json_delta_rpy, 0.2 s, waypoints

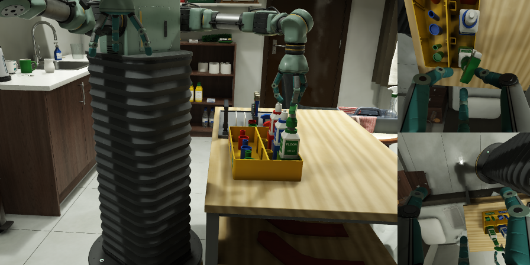R 339 -346 437, 0 0 -100, 0 100 0, 142, tips 0 -82 147, 71 41 147, -71 41 147. L 616 127 266, 0 2 -100, 31 95 2, 47, tips 0 32 147, 27 -16 147, -27 -16 147. Base. Camera 1130 -933 525, -62 72 -31, 75 66 1

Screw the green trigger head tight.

{"right": {"position": {"x": -0.1, "y": 0.4, "z": 0.7}}, "left": {"position": {"x": 2.2, "y": 0.1, "z": 0.4}, "rotation": {"roll": -0.7, "pitch": -0.1, "yaw": 32.8}, "grip": 0.34, "thumb": {"thumb_x": 0.0, "thumb_y": 0.1, "thumb_z": 0.0}, "index": {"index_x": -0.2, "index_y": -0.3, "index_z": -0.4}, "middle": {"middle_x": 0.2, "middle_y": 0.2, "middle_z": 0.0}}, "base": {"forward": 0.2, "left": -0.1, "turn_left": 0.0}}
